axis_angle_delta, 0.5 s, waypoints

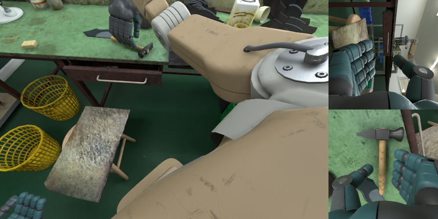R 726 -350 814, 1 1 -100, -34 94 0, 51, tips 0 -40 180, 43 37 183, 14 37 183, -14 37 183, -43 37 183. L 424 383 590, 58 -81 4, -2 3 100, 49, tips 0 39 180, 43 -36 183, 14 -36 183, -14 -36 183, -43 -36 183. Camera 109 -43 1202, 40 -34 -85, -65 -76 1

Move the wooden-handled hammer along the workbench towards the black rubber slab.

right position: -0.9 -0.3 -0.7; rotation: 0.83 -0.56 0.05 0.4; gripper: 5.2; thumb: 0.0 0.0 0.0; index: 0.0 0.0 0.0; middle: 0.0 0.0 0.0; ring: 0.0 0.0 0.0; little: 0.0 0.0 0.0
left position: 0.0 0.0 0.0; gripper: 4.9; thumb: 0.0 -0.1 0.0; index: 0.0 0.0 0.0; middle: 0.0 0.0 0.0; ring: 0.0 0.0 0.0; little: 0.0 0.0 0.0
